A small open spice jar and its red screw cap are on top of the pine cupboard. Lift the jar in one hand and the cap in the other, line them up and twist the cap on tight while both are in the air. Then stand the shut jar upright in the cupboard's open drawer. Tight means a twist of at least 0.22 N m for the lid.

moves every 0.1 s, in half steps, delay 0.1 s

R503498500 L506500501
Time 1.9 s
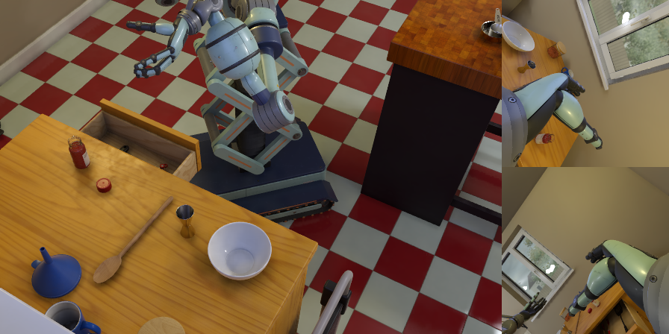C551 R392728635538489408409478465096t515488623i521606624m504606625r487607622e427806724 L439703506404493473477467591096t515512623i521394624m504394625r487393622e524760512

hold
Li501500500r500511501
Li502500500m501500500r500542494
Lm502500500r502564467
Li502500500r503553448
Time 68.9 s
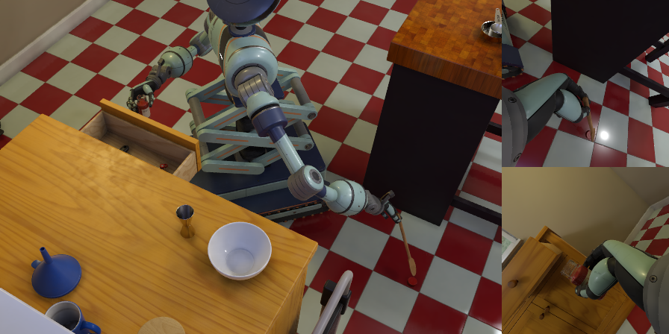C551 R404869629526500404404495474036t516521624i521572625m504572626r487571622e455890751 L650945549570562464496454411000t516452621i522432629m504443625r490457556e552856527

L535532477498490497500
L530540481498492497500
L524546485497494500500
L520546490497496500500e512536538
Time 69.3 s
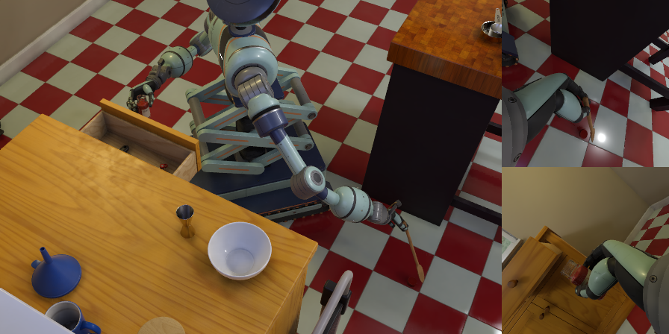C551 R404869629526501404404495474036t516521624i521572625m504572626r487571622e455890751 L657953545573561468501453412000t516452621i522432629m504443625r490457556e555867535

L515542494e514526534
L511534495
L507526495
L506518498
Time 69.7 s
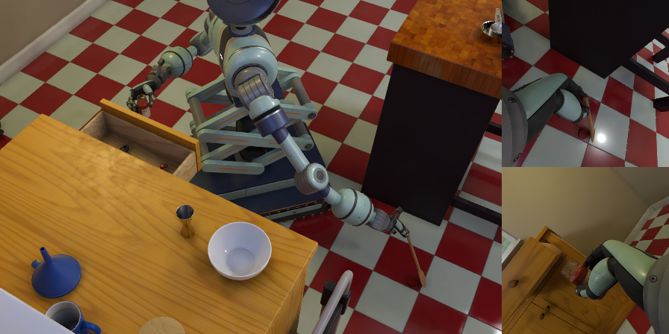C551 R404869629526500404404495474036t516521624i521572625m504572626r487571622e455890751 L659961544573561469502452412000t516452621i522432629m504443625r490457556e560874545

L504512499
hold
Rt499523494
hold
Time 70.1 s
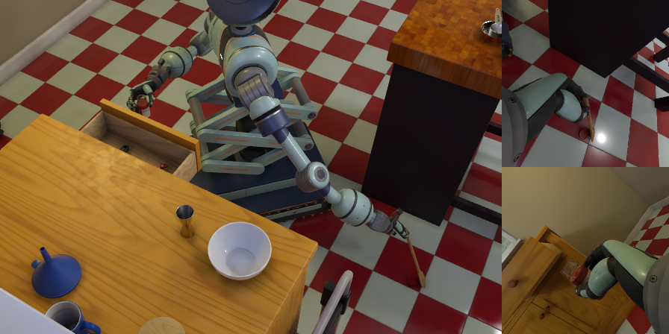C551 R404869629526501404404495474036t516521624i521572625m504572626r487571622e455890751 L659962544573561469502452412000t516452621i522432629m504443625r490457556e561876549

hold
L499502498
L493500497503500500500
L483500500
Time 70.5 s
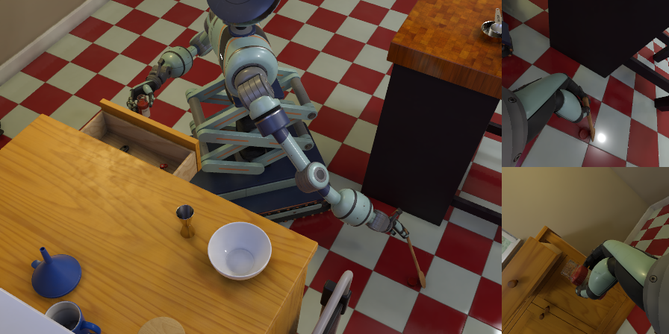C551 R404869629526501404404495474036t515521624i521572625m504572626r487572622e455890751 L659962544573561469502452412000t516452621i522432629m504443625r490457556e561876548

L474498501503498500500
L465498503502498503500
L462496505505498504500
L460496506505498504500e467470450
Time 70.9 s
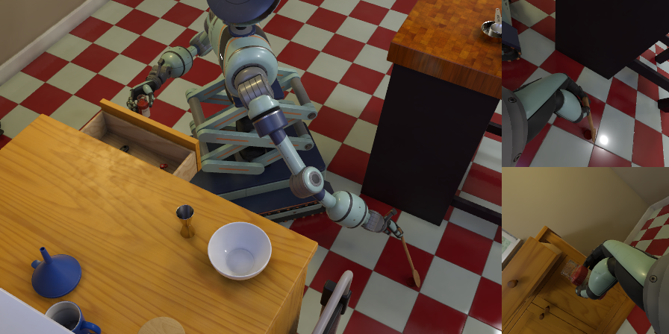C551 R404869629526501404404495474036t515521624i521572625m504572626r487572622e455890751 L652961545572562471503455411000t516452621i522432629m504443625r490457556e555874541

L459494505
L459496505502498503500
L460496506505498504500
L460494506505498504500
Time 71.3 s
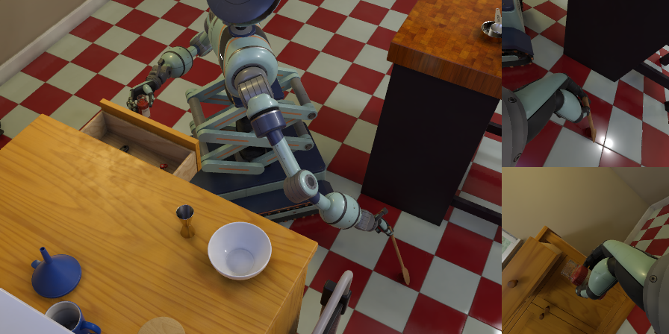C551 R404869629526501404404495474036t515521624i521572625m504572626r487572622e455890751 L643960546571565473505457410000t516452621i522432629m504443625r490457556e550869533

L460494506
L465496506504498502500
L471498504
L482498503501500502500
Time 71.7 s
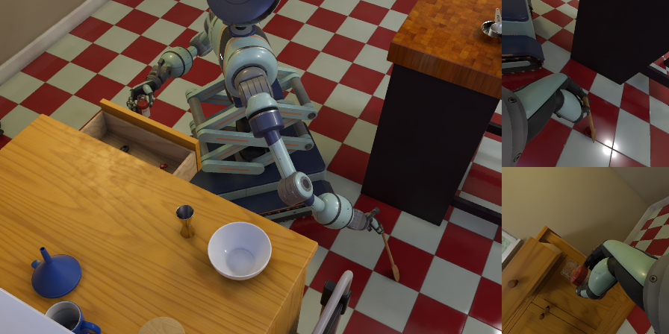C551 R404869629526500404404495474036t515521624i521572625m504572626r487572622e455890751 L634959547570567476507460409000t516452621i522432629m504443625r490457556e544865527

L490498503
hold
L498500501
hold
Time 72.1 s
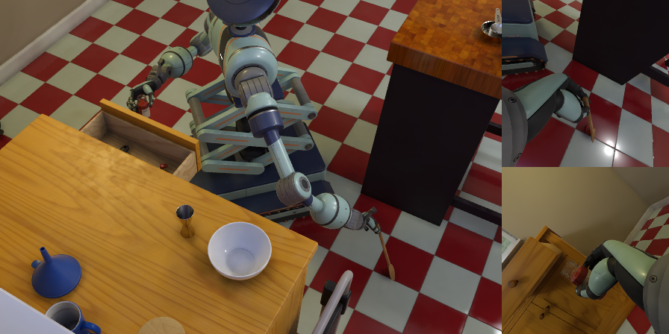C551 R404869629526500404404495474036t515521624i521572625m504572626r487572622e455890751 L632959547570567476507460409000t516452621i522432629m504443625r490457556e543863526

hold
hold
hold
L501502502
L500502503
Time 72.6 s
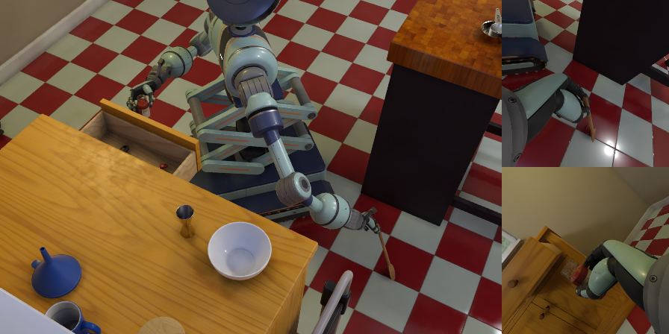C551 R404869629526500404404495474036t515521624i521572625m504572626r487572622e455890751 L632959547570567476507460409000t516452621i522432629m504443625r490457556e543863526

hold
L500500503
hold
hold
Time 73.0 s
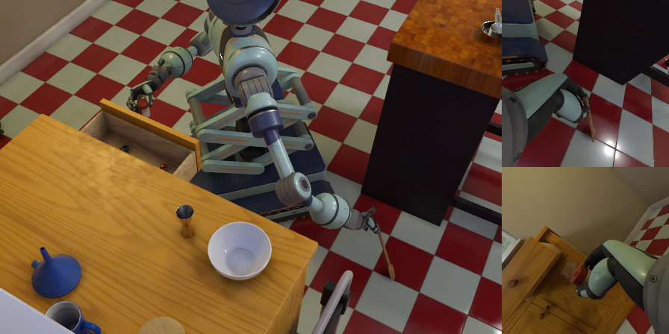C551 R404869629526501404404495474036t515521624i521572625m504572626r487572622e455890751 L631959548570567476507460409000t516452621i522432629m504443625r490457556e543863525

L508498501501500502500
L514498502
L521498505501498502500
L526496506501496504500
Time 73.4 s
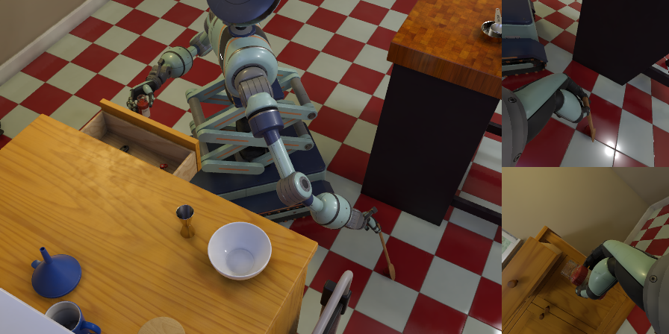C551 R404869629526500404404495474036t515521624i521572625m504572626r487572622e455890751 L633959548570568477507461408000t516452621i522432629m504443625r490457556e544863526

L526494509500492507500
L520494515502490506500
L503498515501490504500
L491500511500494503500
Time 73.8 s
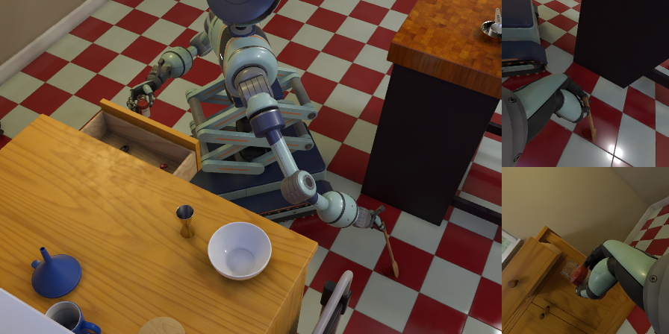C551 R404869629526500404404495474036t515521624i521572625m504572626r487572622e455890751 L637958550568571481514462409000t516452621i522432629m504443625r490457556e547864529

L483500507501496502500
L479498505
R503498500 L471496501501500502500
L461496501502500503500
